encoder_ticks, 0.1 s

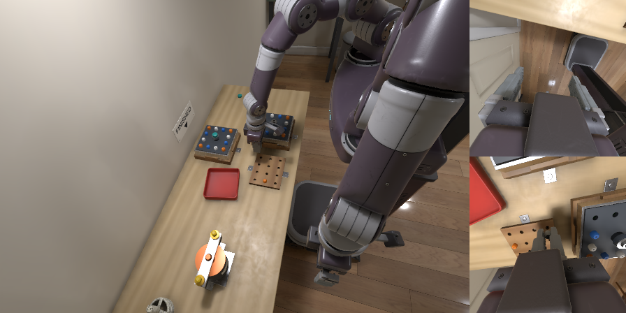R joints -39 51 22 87 1 20 39, 382 77 73, 1 1 -100, -2 -100 -1, 14. L joints 75 7 27 120 0 26 -75, 137 471 245, 0 1 -100, 0 -100 -1, 94. Torso joints 801. Base. Camera 226 624 800, 26 -54 -80, -95 -27 -12
1601,2630,2294,3035,2061,2273,2492,14,2898,2123,2356,3410,2046,2342,1200,94,801,0,0,2048

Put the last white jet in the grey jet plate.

1679,2567,2323,3108,2048,2236,2432,0,2898,2123,2356,3410,2045,2342,1201,94,801,0,0,2048
